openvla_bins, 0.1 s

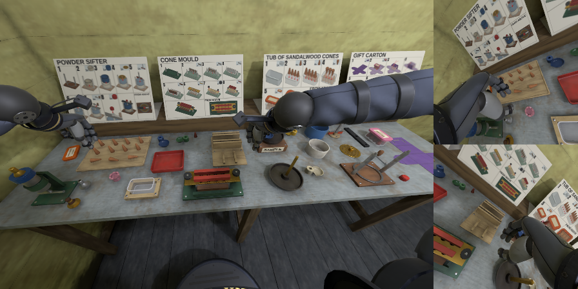R 126 -4 498, -1 70 72, -9 -72 69, 20, tips 15 29 125, 24 64 125, 6 64 125, -10 40 66, -21 39 59. L -422 -9 484, 0 71 71, 42 64 -64, 22, tips 15 -29 124, 24 -65 126, 6 -66 125, -10 -40 66, -21 -39 59. Base. Camera 544, 0 -71 -70

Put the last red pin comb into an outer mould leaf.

137 123 129 127 129 128 52 128 128 128 128 128 128 128 128 128 128 128 128 128 128 128 128 128 128 128 128 128 59 128 128 128 128 128 128 128 128 128 128 128 128 128 128 128 128 128 128
